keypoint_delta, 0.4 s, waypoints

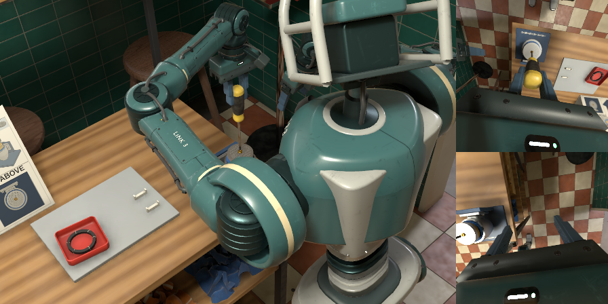R 130 982 1240, -20 96 19, 70 1 72, 86. L -21 857 1097, 1 100 -2, -82 0 -58, 29. Base. Camera 1172, -3 69 72, 100 5 0

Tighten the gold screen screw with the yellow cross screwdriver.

R500500500 L497499497541501512465501495 B500500500
